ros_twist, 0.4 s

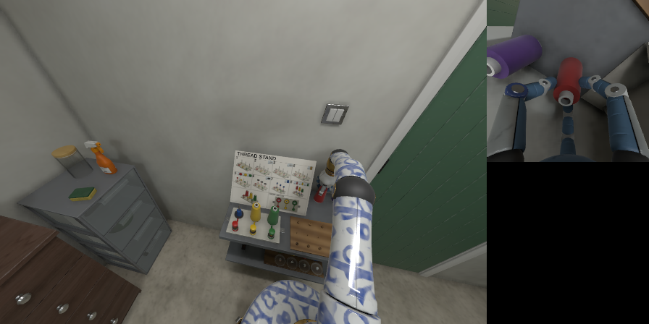R 714 -66 90, 12 -3 -99, -17 98 -5, 38, tips 0 -28 146, 24 14 147, -22 13 146. Base. Camera 21 176 786, 73 23 -65, 30 -95 0

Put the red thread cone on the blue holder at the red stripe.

twist: {linear: {x: -0.004, y: -0.001, z: 0.030}, angular: {x: 0.00, y: 0.00, z: 0.00}}
gripper: {position: 0.022}
thumb: {thumb_x: 0.000, thumb_y: 0.005, thumb_z: -0.001}
index: {index_x: -0.005, index_y: -0.004, index_z: -0.003}
middle: {middle_x: 0.006, middle_y: -0.003, middle_z: -0.004}
cmd_vel: {linear: {x: 0.000, y: 0.000}, angular: {z: 0.000}}
